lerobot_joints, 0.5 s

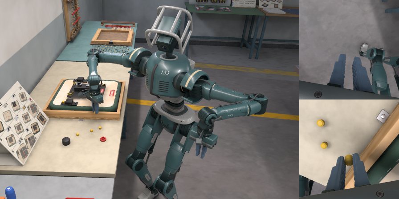R joints 80 71 -89 127 -99 84 57, 350 -277 93, 1 0 -100, -1 -100 0, 15. L joints 72 102 -66 120 97 -94 26, 295 453 187, -1 -1 -100, 11 -99 1, 14. Torso joints 398. Base. Camera 1181 964 1030, -63 -60 -50, -71 71 4
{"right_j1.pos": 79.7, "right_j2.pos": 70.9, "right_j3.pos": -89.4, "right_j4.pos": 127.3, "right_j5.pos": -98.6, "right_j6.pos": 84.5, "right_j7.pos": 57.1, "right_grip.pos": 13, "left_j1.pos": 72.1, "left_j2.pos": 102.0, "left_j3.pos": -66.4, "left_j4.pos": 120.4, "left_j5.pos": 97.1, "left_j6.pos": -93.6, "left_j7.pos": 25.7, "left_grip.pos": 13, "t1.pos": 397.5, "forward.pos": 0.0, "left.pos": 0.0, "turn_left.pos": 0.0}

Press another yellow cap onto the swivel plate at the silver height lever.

{"right_j1.pos": 84.3, "right_j2.pos": 101.5, "right_j3.pos": -87.9, "right_j4.pos": 130.3, "right_j5.pos": -91.5, "right_j6.pos": 86.7, "right_j7.pos": 29.1, "right_grip.pos": 0, "left_j1.pos": 72.1, "left_j2.pos": 102.0, "left_j3.pos": -66.4, "left_j4.pos": 120.5, "left_j5.pos": 97.1, "left_j6.pos": -93.6, "left_j7.pos": 25.8, "left_grip.pos": 13, "t1.pos": 397.8, "forward.pos": -0.1, "left.pos": 0.0, "turn_left.pos": 0.0}
